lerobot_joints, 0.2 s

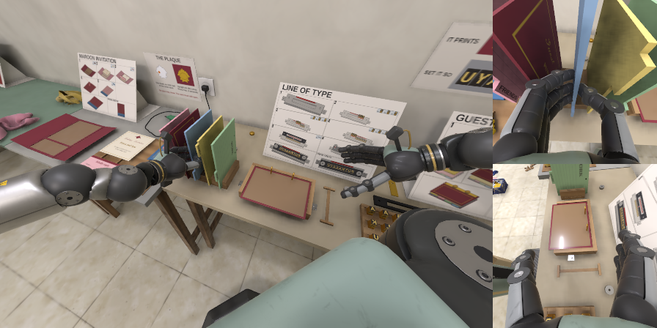R joints 84 142 -77 136 -47 44 153, 284 -421 175, 57 54 -62, 68 -73 0, 126, tips 0 -75 145, 23 74 147, 0 74 147, -23 74 147. L joints 91 39 -97 123 -26 -33 -165, 570 -57 136, 60 -64 -48, -74 -68 -2, 0, tips 0 10 144, 23 -8 146, 0 -8 146, -23 -8 146. Torso joints 606. Base. Head -26 46. Camera 125 -36 533, 62 -30 -72, -44 -90 0
{"right_j1.pos": 84.0, "right_j2.pos": 142.1, "right_j3.pos": -77.5, "right_j4.pos": 135.9, "right_j5.pos": -47.0, "right_j6.pos": 43.6, "right_j7.pos": 153.3, "right_grip.pos": 100, "right_thumb_x.pos": 0.0, "right_thumb_y.pos": -75.3, "right_thumb_z.pos": 145.1, "right_index_x.pos": 23.0, "right_index_y.pos": 73.6, "right_index_z.pos": 146.7, "right_middle_x.pos": 0.0, "right_middle_y.pos": 73.6, "right_middle_z.pos": 146.7, "right_ring_x.pos": -23.0, "right_ring_y.pos": 73.6, "right_ring_z.pos": 146.7, "left_j1.pos": 90.7, "left_j2.pos": 39.4, "left_j3.pos": -97.3, "left_j4.pos": 122.6, "left_j5.pos": -26.0, "left_j6.pos": -33.1, "left_j7.pos": -165.2, "left_grip.pos": 0, "left_thumb_x.pos": 0.0, "left_thumb_y.pos": 10.0, "left_thumb_z.pos": 144.1, "left_index_x.pos": 23.0, "left_index_y.pos": -7.8, "left_index_z.pos": 146.1, "left_middle_x.pos": 0.0, "left_middle_y.pos": -7.8, "left_middle_z.pos": 146.2, "left_ring_x.pos": -23.0, "left_ring_y.pos": -7.8, "left_ring_z.pos": 146.3, "t1.pos": 605.7, "forward.pos": 0.0, "left.pos": 0.0, "turn_left.pos": 0.0, "pan.pos": -26.0, "tilt.pos": 46.2}

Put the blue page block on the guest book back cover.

{"right_j1.pos": 84.0, "right_j2.pos": 142.1, "right_j3.pos": -77.5, "right_j4.pos": 135.9, "right_j5.pos": -47.0, "right_j6.pos": 43.6, "right_j7.pos": 153.2, "right_grip.pos": 100, "right_thumb_x.pos": 0.0, "right_thumb_y.pos": -75.3, "right_thumb_z.pos": 145.1, "right_index_x.pos": 23.0, "right_index_y.pos": 73.6, "right_index_z.pos": 146.8, "right_middle_x.pos": 0.0, "right_middle_y.pos": 73.6, "right_middle_z.pos": 146.8, "right_ring_x.pos": -23.0, "right_ring_y.pos": 73.6, "right_ring_z.pos": 146.8, "left_j1.pos": 94.6, "left_j2.pos": 39.4, "left_j3.pos": -94.6, "left_j4.pos": 123.3, "left_j5.pos": -31.5, "left_j6.pos": -30.8, "left_j7.pos": -159.5, "left_grip.pos": 0, "left_thumb_x.pos": 0.0, "left_thumb_y.pos": -14.2, "left_thumb_z.pos": 129.8, "left_index_x.pos": 23.0, "left_index_y.pos": 4.7, "left_index_z.pos": 139.9, "left_middle_x.pos": 0.0, "left_middle_y.pos": 5.4, "left_middle_z.pos": 140.0, "left_ring_x.pos": -23.0, "left_ring_y.pos": 5.1, "left_ring_z.pos": 140.0, "t1.pos": 605.7, "forward.pos": 0.0, "left.pos": -0.3, "turn_left.pos": 0.0, "pan.pos": -25.9, "tilt.pos": 46.3}
